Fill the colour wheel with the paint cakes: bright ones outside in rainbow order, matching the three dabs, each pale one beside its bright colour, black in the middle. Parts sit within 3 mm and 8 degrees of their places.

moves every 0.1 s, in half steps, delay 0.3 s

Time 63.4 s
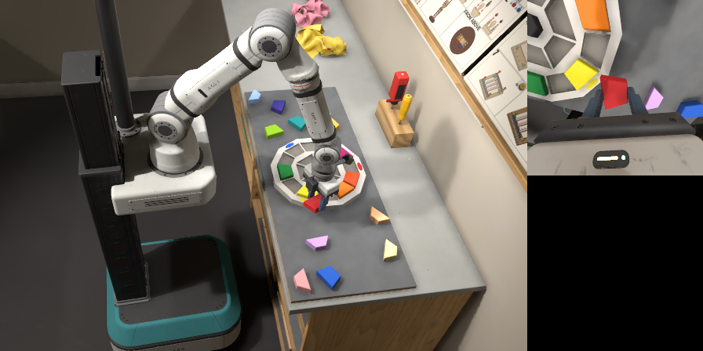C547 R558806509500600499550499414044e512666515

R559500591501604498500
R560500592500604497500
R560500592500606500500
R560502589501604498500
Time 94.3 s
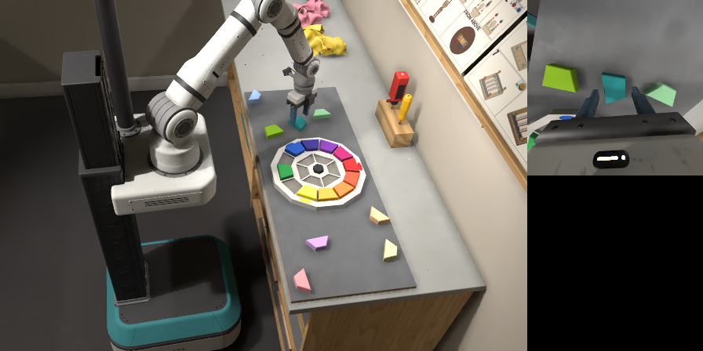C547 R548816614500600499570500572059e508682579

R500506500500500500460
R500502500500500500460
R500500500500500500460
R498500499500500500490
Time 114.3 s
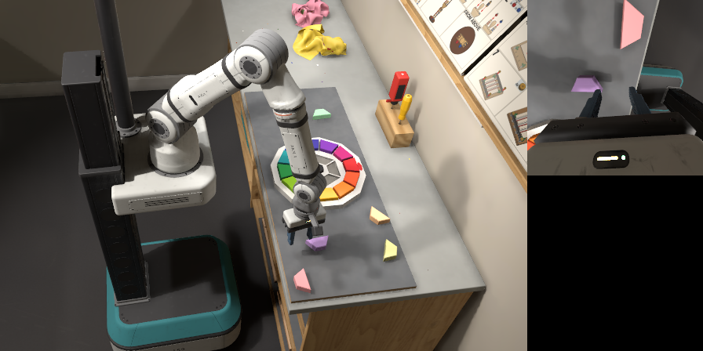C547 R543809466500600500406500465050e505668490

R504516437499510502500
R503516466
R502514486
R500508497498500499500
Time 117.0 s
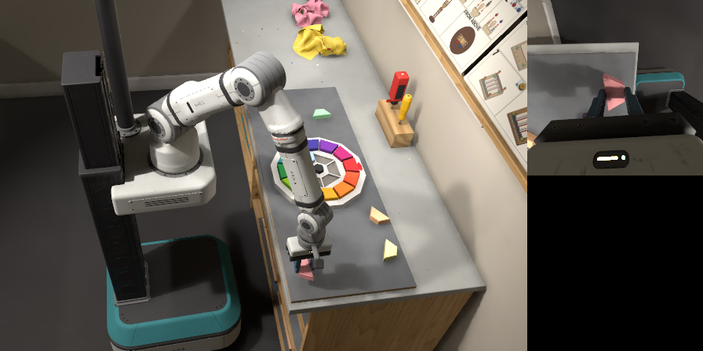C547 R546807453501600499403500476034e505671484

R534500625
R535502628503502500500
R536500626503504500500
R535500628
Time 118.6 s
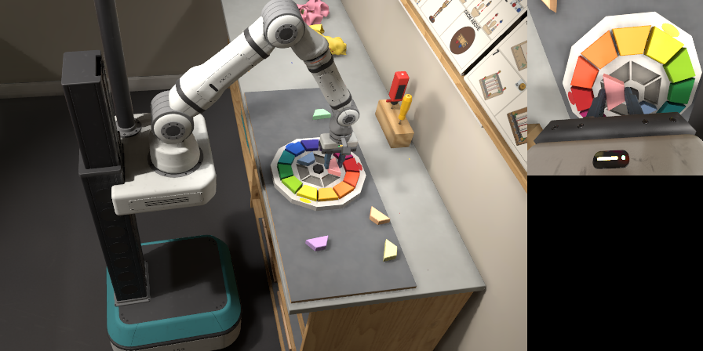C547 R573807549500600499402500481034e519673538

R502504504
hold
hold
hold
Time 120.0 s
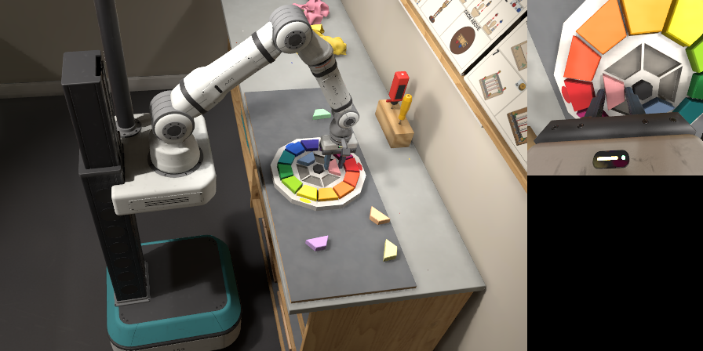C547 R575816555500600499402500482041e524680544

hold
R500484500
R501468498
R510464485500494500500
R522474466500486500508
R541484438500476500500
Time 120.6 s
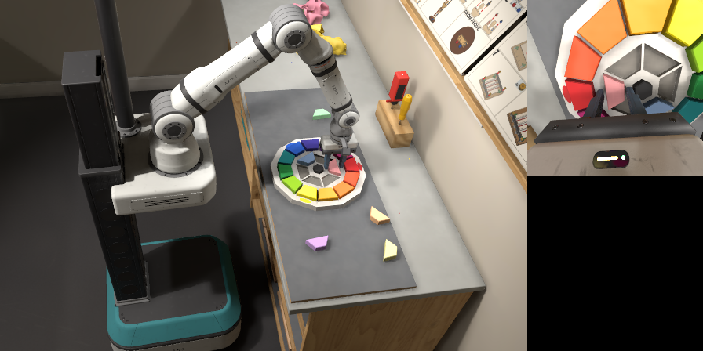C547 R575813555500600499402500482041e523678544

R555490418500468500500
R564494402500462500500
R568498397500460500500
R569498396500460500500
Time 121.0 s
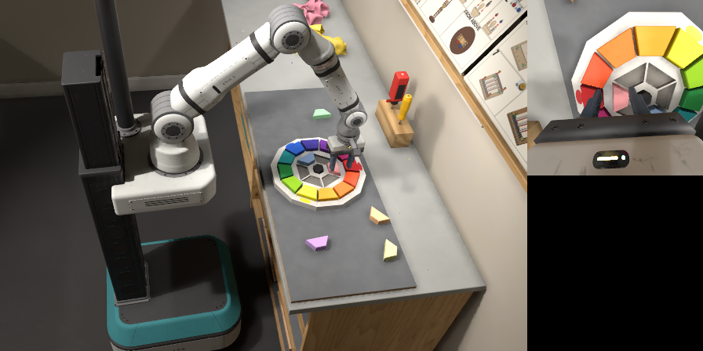C547 R582809544501600499405500468049e524678537

R568500397500460500500
R565502403500462500500
R560506412500466500500
R546512432498474499500
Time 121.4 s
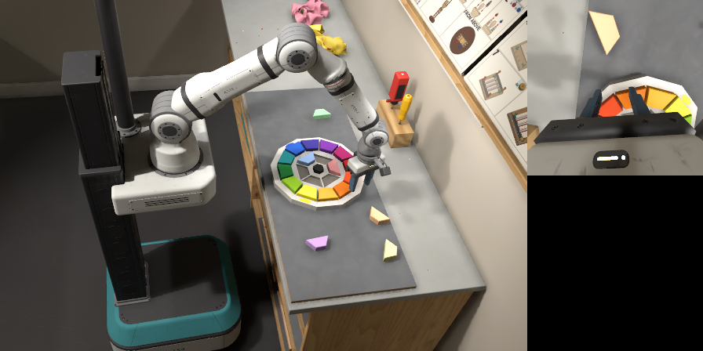C547 R596809523500600499418500443049e530684525

R532516451498482499500
R517516475498490499500
R508512488500494500500
hold
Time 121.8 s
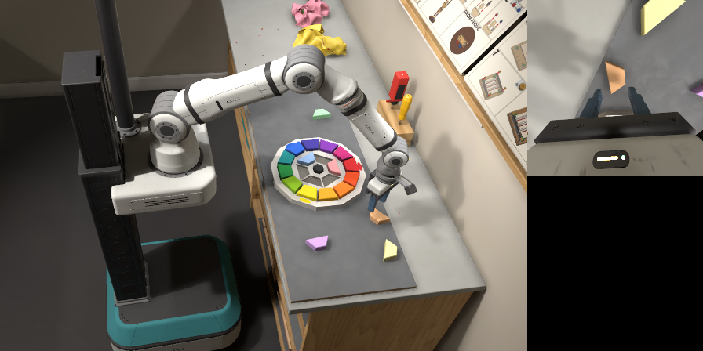C547 R606811508500600499431500428049e534693517

hold
R500500500
hold
hold
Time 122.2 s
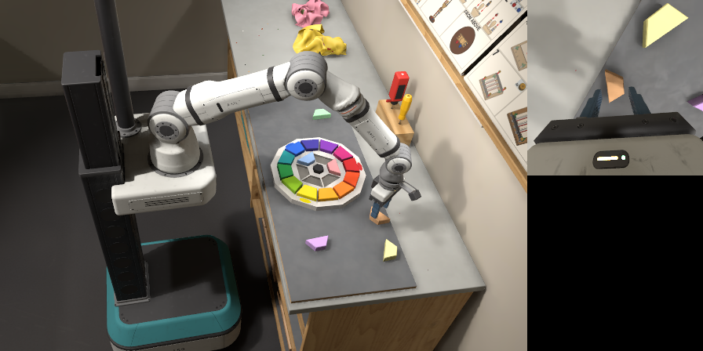C547 R607813507500600499432500426049e535694516

R500516500
R501530498498502499500
R501534498
R500524500500500500460
R498512499500500500460
R498506499500500500460
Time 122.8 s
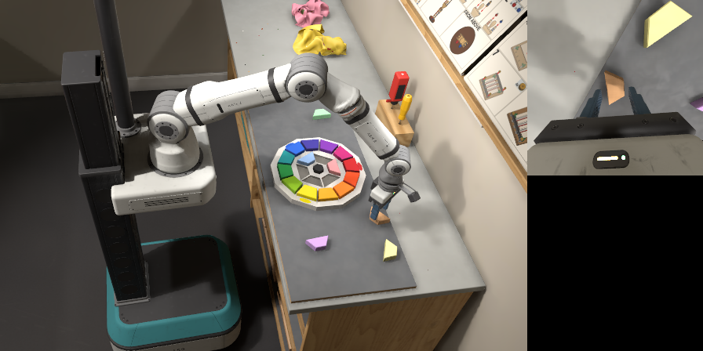C547 R607817507501600499432500427049e537697516

R500502500500500500460
R500500500500500500462
R500500500
hold
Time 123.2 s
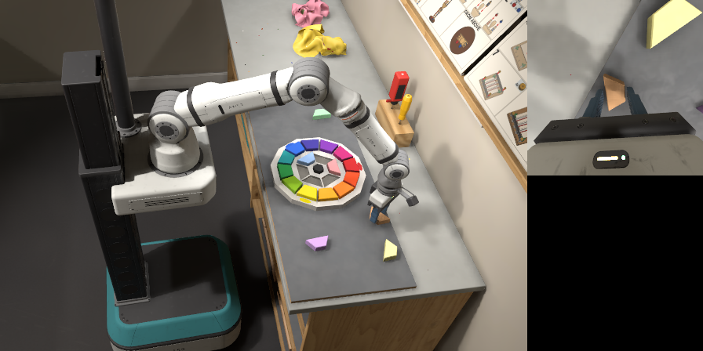C547 R607819506500600499432500427035e538699516

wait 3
R500482500
R497462503500502500500
R487442512500516500500
R471440528500536500500
R454452547500562500500
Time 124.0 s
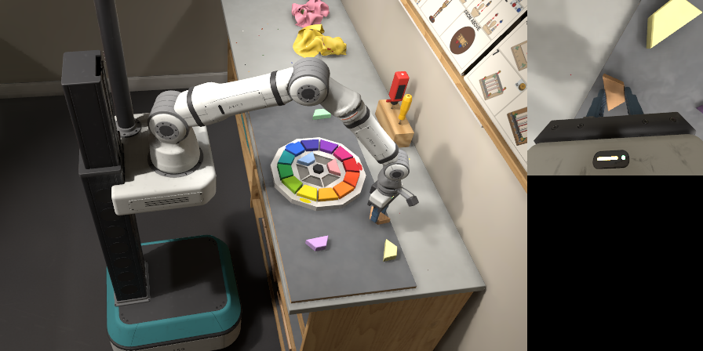C547 R607817507501600499432500427034e536696516

R438470563500582500500
R426486573500596500500
R422496578500604500500
R421500579501606498500
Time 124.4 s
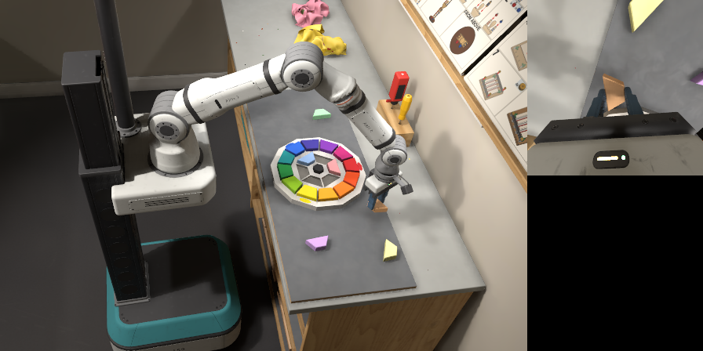C547 R600807513501600499413500451034e530685521

R422500578501606498500
R424502575500600500500
R431504567500592500500
R447508552500572500500
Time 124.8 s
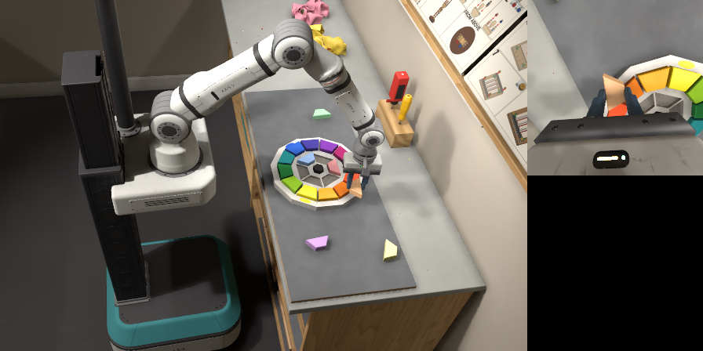C547 R585806529501600499402501520034e523676529

R464510535500550500500
R481512518502528501500
R492510509
R497504503500504500500
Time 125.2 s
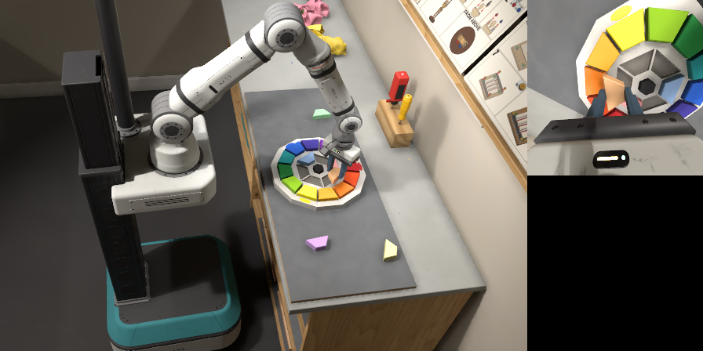C547 R573808542501600498429502570034e519673536

hold
hold
hold
R500514497
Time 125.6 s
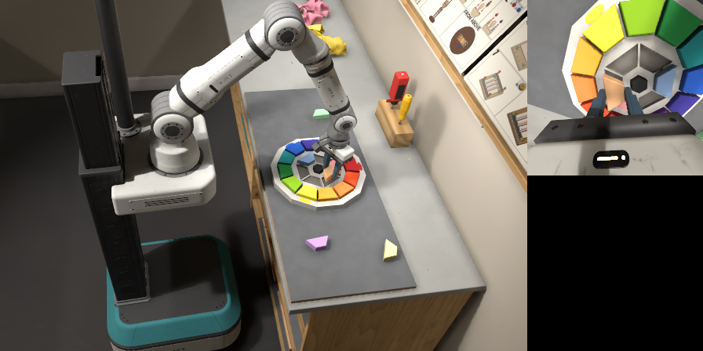C547 R571809543500600499436501577034e520673537

R500526497
R500532497
R500528500500500500510
R498520499501500498507
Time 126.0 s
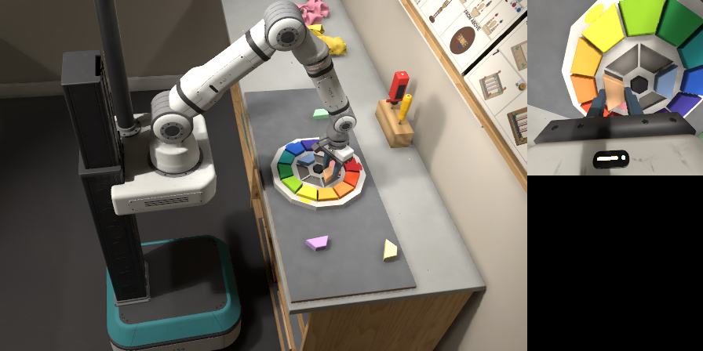C547 R571812543500600499436501576034e521675537

R500510500
R500504500500500500500
hold
hold
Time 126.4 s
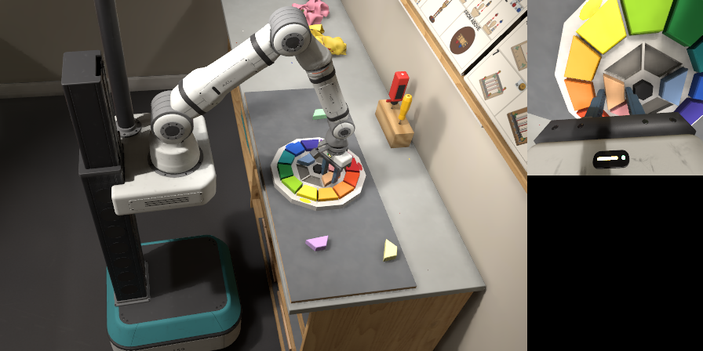C547 R571816543501600499436501576041e523677537

hold
hold
hold
R498482499
R500468497
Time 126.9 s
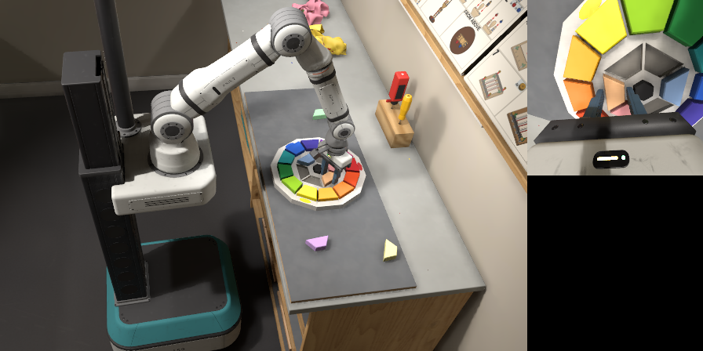C547 R571816543500600499436501576041e524678537

R510464482500494500500
R524474460500488500508
R545484427500482500500
R560488404500474500500
R569494387500470500500
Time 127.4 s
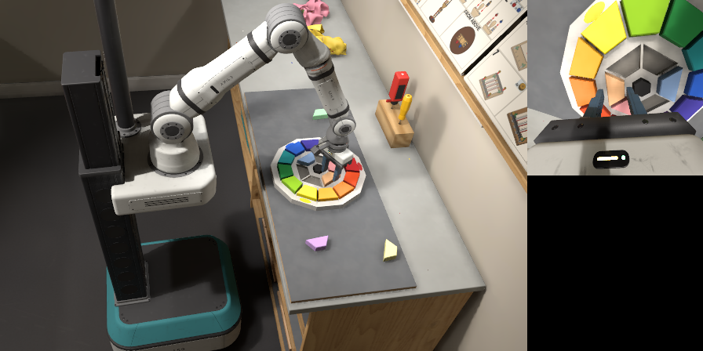C547 R572811541500600499433501575041e521674534

R574498381500468500500
R574500379500466500500
R574498379500466500500
R574498379500466500500
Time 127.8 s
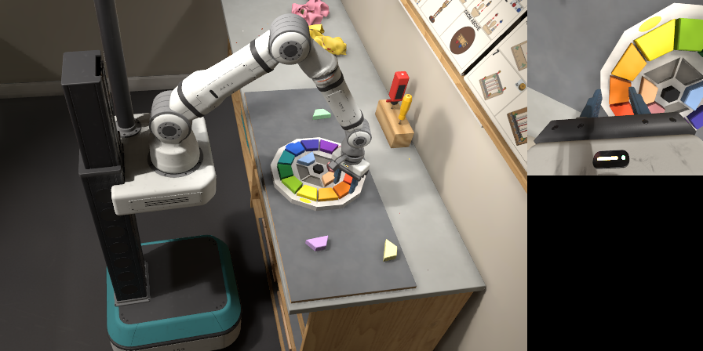C547 R584809521501600499421501562049e526679522

R574498379498468499500
R571502384498470499500
R564506396498472499500
R550512421500478500500
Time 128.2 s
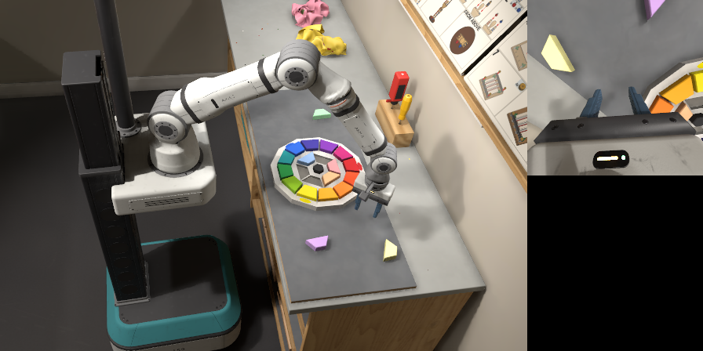C547 R599809496500600500409500541049e531689508

R534516445500484500500
R518516470
R509512487498496499500
R503506497
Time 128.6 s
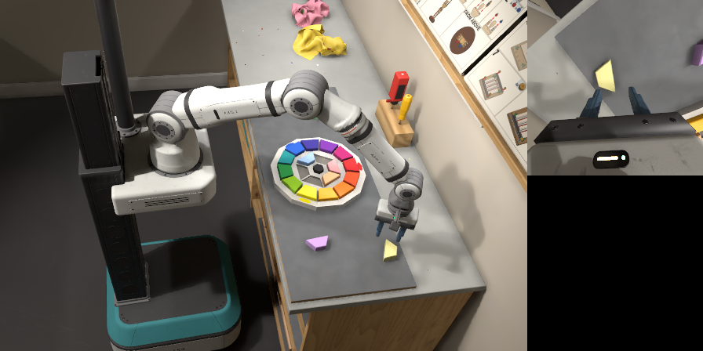C547 R610810477500600500403500525049e536702499

hold
hold
hold
R500516500
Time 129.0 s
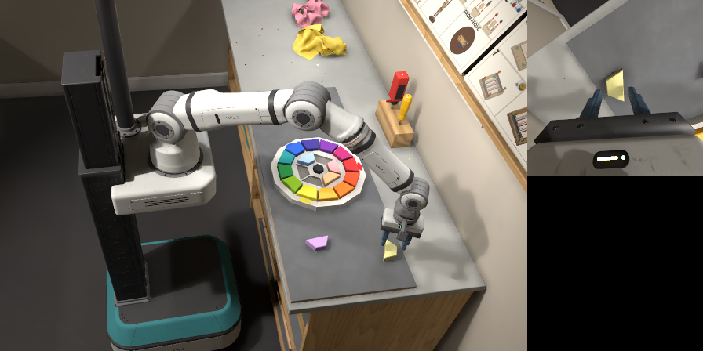C547 R612812474500600499402501522049e537704498

R500532500
R498534499
R501522498500500500460
R498512499500500500460
R500508500500500500460
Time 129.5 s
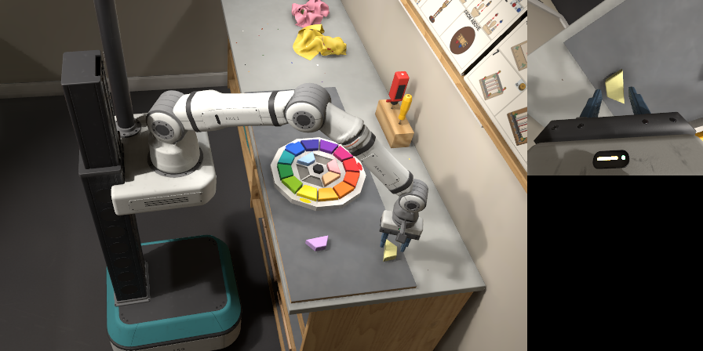C547 R612817474500600499402500522049e538707498

R500502500500500500462
hold
hold
hold
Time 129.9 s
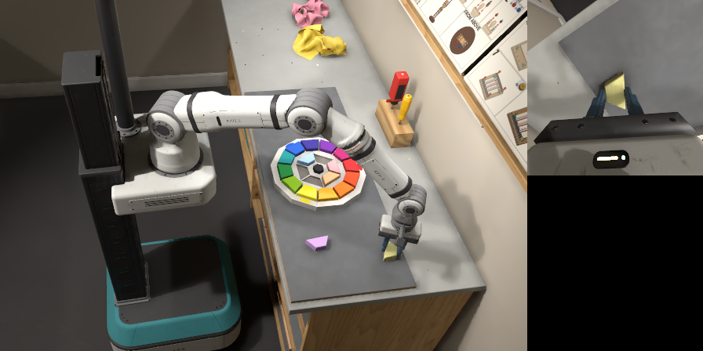C547 R612819474500600499402501522034e538709498

hold
R500482500
R497462503
R486442517500492500500
R471440536500480500500
R453452560500462500500
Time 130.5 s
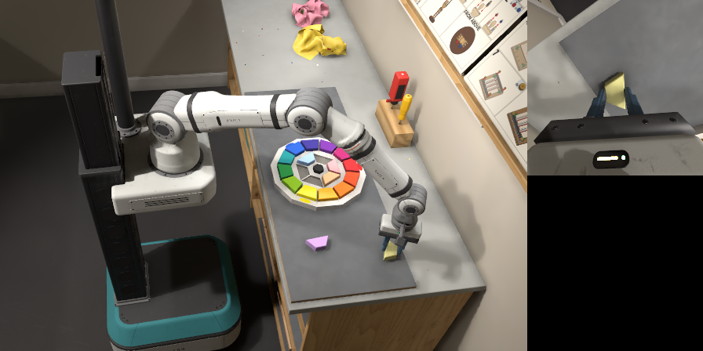C547 R612817474500600499402500522034e538708498

R436470580500450500500
R423488592499442502500
R418494598500438503500
R416500599500438503500
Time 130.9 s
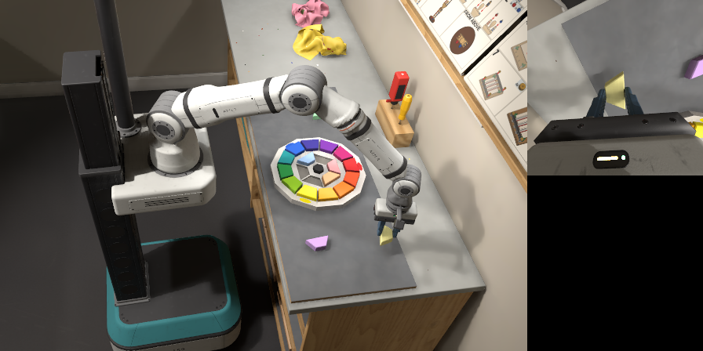C547 R604806485501600499400501499034e531691504

R416500599502438501500
R416500599502438501500
R418500601502438501500
R419500599500438503500
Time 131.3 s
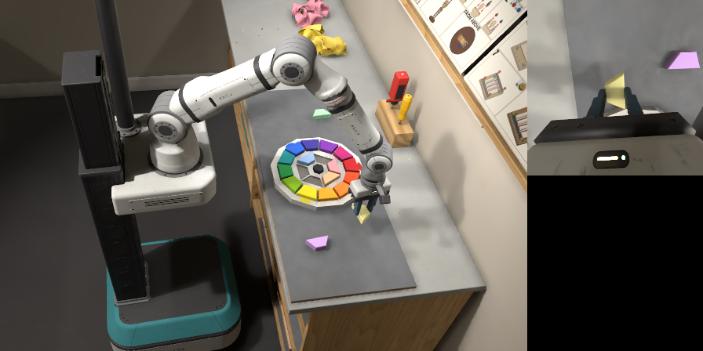C547 R587806505501600499410500457034e525679515

R419500599500438503500
R422502593502440501500
R429504584502446501500
R446508565500458500500
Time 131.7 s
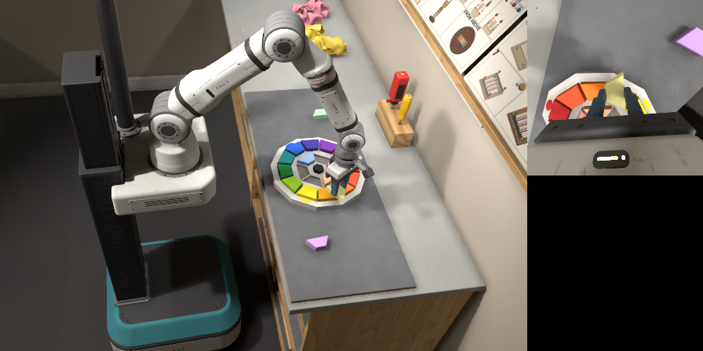C547 R571806526500600499437499423034e518671526

R463512545500472500500
R479512524502486501500
R491508511502494501500
R497504503
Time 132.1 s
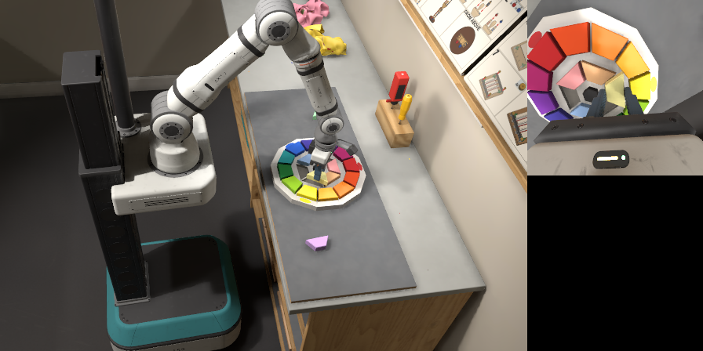C547 R560808540501600499463499407034e514668535

hold
hold
hold
R501508498
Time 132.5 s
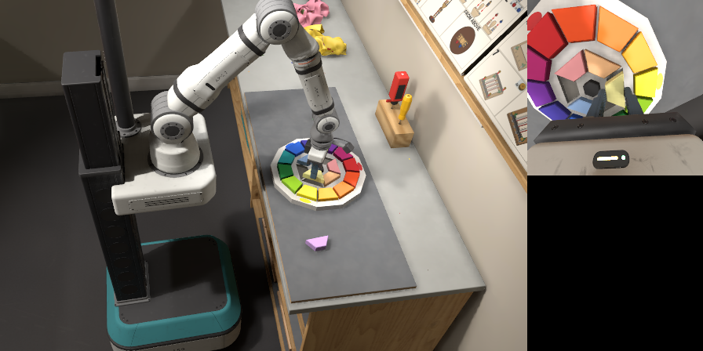C547 R558809541501600499466499406034e515668536

R501518498500498500500
R500524500
R500524500500500500510
R498518499500500500507
R500512500
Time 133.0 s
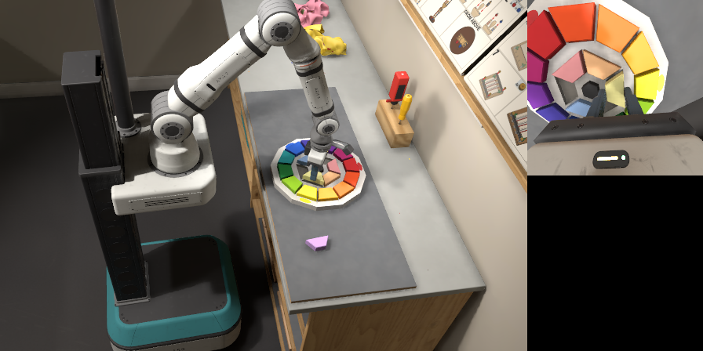C547 R559812541500600499467499406034e517670536

hold
hold
hold
hold
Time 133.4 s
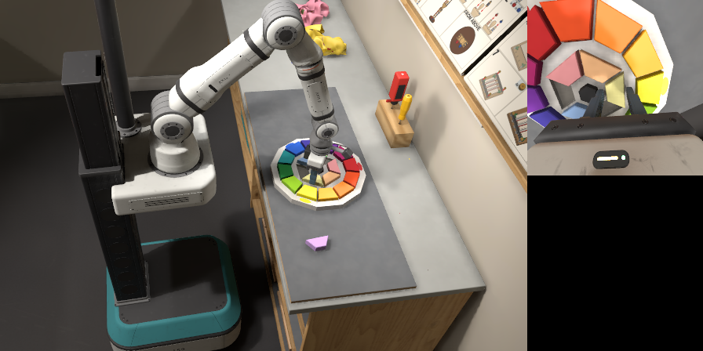C547 R558815541500600499467499406041e519672536

hold
R500484500
R500470497
R500468479500494500500
R500480455500488500508
R500490421500478500500
R501494395500470500500
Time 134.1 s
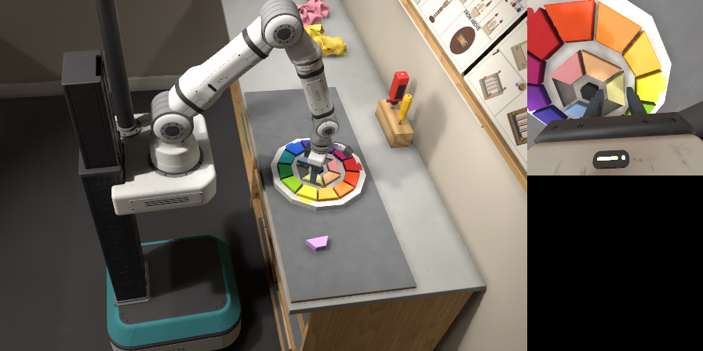C547 R558811541500600499467499406041e516669535

R500496375500464500500
R501498368499462502500
R502498367499462502500
R502498367500462500500
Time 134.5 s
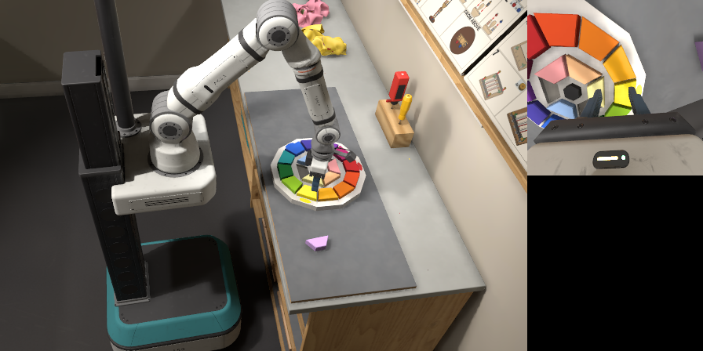C547 R558809523501600500483500401049e515668523

R502502372498462499500
R500506384498466499500
R501512411497474500500
R501516438499482502500
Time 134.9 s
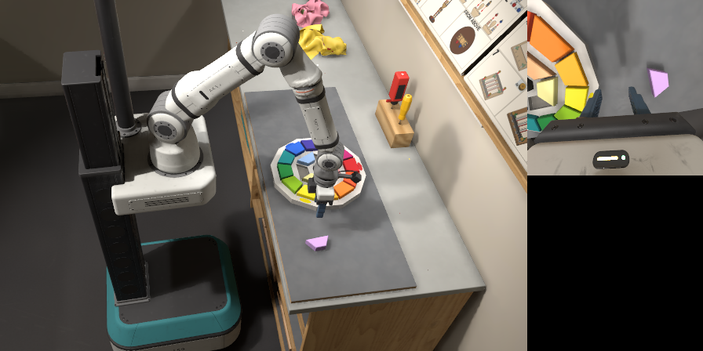C547 R559809496500600500510500400049e514669507

R502516467
R501514487498496499500
R500508497
hold
